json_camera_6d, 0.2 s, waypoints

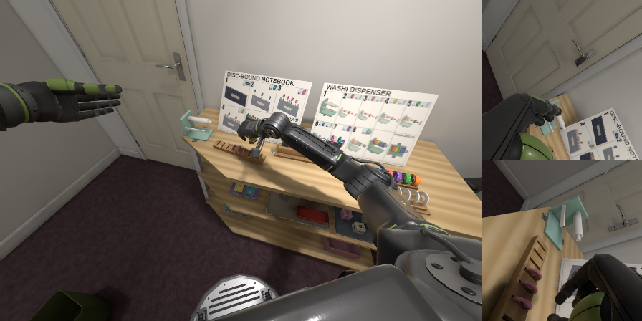R 31 -88 703, 9 28 95, -86 -46 22, 5, tips 15 33 124, 16 61 125, 7 43 74, -10 40 66, -21 39 60. L -287 -157 363, 78 -29 55, 62 28 -73, 96, tips 15 12 123, 21 -106 124, 4 -106 125, -13 -107 122, -28 -104 102. Base. Camera 546, 0 -69 -73
{"right": {"position": [0.031, -0.088, 0.703], "rotation": [-0.502, 0.840, -0.203, -0.860, -0.462, 0.217], "gripper": 0.005, "thumb": [0.015, 0.033, 0.124], "index": [0.016, 0.061, 0.125], "middle": [0.007, 0.043, 0.074], "ring": [-0.010, 0.040, 0.066], "little": [-0.021, 0.039, 0.060]}, "left": {"position": [-0.287, -0.157, 0.363], "rotation": [-0.063, -0.915, -0.398, 0.623, 0.275, -0.732], "gripper": 0.096, "thumb": [0.015, 0.012, 0.123], "index": [0.021, -0.106, 0.124], "middle": [0.004, -0.106, 0.125], "ring": [-0.013, -0.107, 0.122], "little": [-0.028, -0.104, 0.102]}, "base": [0.000, 0.000, 0.000]}

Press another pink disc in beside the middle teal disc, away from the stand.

{"right": {"position": [0.012, -0.072, 0.721], "rotation": [-0.498, 0.847, -0.186, -0.862, -0.459, 0.216], "gripper": 0.005, "thumb": [0.015, 0.033, 0.124], "index": [0.015, 0.061, 0.125], "middle": [0.007, 0.043, 0.074], "ring": [-0.010, 0.040, 0.066], "little": [-0.021, 0.039, 0.060]}, "left": {"position": [-0.287, -0.157, 0.363], "rotation": [-0.062, -0.915, -0.398, 0.623, 0.276, -0.732], "gripper": 0.096, "thumb": [0.015, 0.012, 0.123], "index": [0.021, -0.106, 0.124], "middle": [0.004, -0.106, 0.125], "ring": [-0.013, -0.107, 0.122], "little": [-0.028, -0.104, 0.102]}, "base": [0.000, 0.000, 0.000]}
